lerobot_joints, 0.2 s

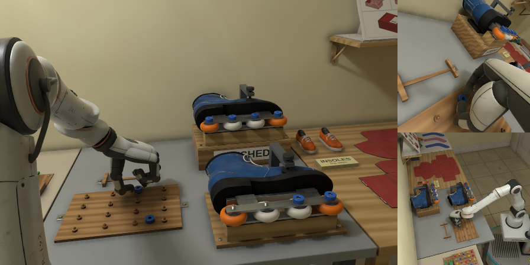R joints -21 14 104 -59 60 72, 645 107 19, 0 0 -100, 74 -67 0, 10, tips 25 44 155, 25 88 157, 9 62 106, -14 57 94, -30 55 84. Torso joints 318. Base. Camera -110 -239 516, 90 20 -38, 19 -98 -5
{"j1.pos": -20.9, "j2.pos": 14.2, "j3.pos": 104.2, "j4.pos": -59.4, "j5.pos": 60.4, "j6.pos": 71.9, "grip.pos": 7, "thumb_x.pos": 24.7, "thumb_y.pos": 43.7, "thumb_z.pos": 154.7, "index_x.pos": 24.9, "index_y.pos": 87.8, "index_z.pos": 156.6, "middle_x.pos": 9.0, "middle_y.pos": 62.0, "middle_z.pos": 105.6, "ring_x.pos": -14.2, "ring_y.pos": 56.7, "ring_z.pos": 93.7, "little_x.pos": -30.3, "little_y.pos": 55.4, "little_z.pos": 84.3, "t1.pos": 318.0, "forward.pos": 0.0, "left.pos": 0.0, "turn_left.pos": 0.0}

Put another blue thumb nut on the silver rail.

{"j1.pos": -20.9, "j2.pos": 14.2, "j3.pos": 104.2, "j4.pos": -59.4, "j5.pos": 60.4, "j6.pos": 71.9, "grip.pos": 4, "thumb_x.pos": 24.7, "thumb_y.pos": 46.2, "thumb_z.pos": 154.7, "index_x.pos": 25.8, "index_y.pos": 82.9, "index_z.pos": 156.6, "middle_x.pos": 8.9, "middle_y.pos": 62.1, "middle_z.pos": 105.8, "ring_x.pos": -14.3, "ring_y.pos": 56.7, "ring_z.pos": 93.6, "little_x.pos": -30.2, "little_y.pos": 55.8, "little_z.pos": 84.2, "t1.pos": 318.0, "forward.pos": 0.1, "left.pos": 0.0, "turn_left.pos": 0.0}
